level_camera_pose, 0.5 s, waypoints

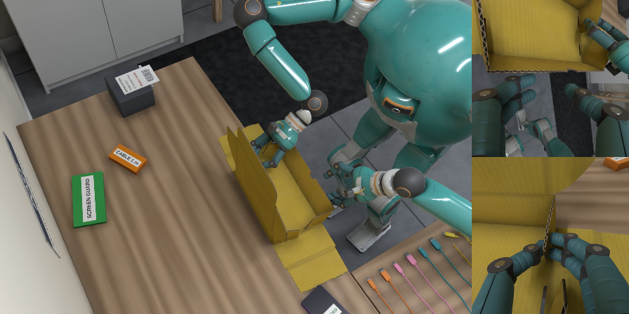R 76 1161 727, -67 58 -47, -56 2 83, 0, tips 0 -10 145, 12 5 144, -12 3 146. L 276 1133 642, -60 72 36, -24 -59 77, 37, tips 0 27 145, 12 -26 147, -12 -27 147. Base. Camera 1199, 2 84 54, 100 -2 0
R519790432433558453444502583000t500500500i500500500m500500500 L569783410440572536476441577037t500500500i500500500m500500500 B500500500

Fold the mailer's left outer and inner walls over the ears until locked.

R519792432433559454444501583000t500527484i500481491m500481489 L569779413455587521423451540039t500502500i500498500m500498500
